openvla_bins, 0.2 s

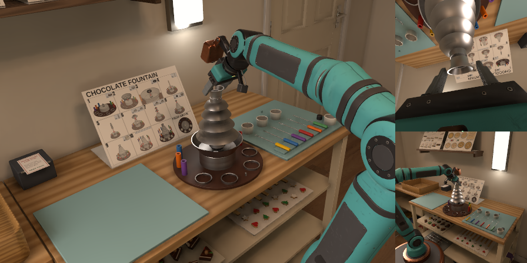R 58 -143 1182, -37 43 82, -79 32 -52, 69. Camera 729, -5 -88 -47

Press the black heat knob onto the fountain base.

128 116 122 128 128 128 159
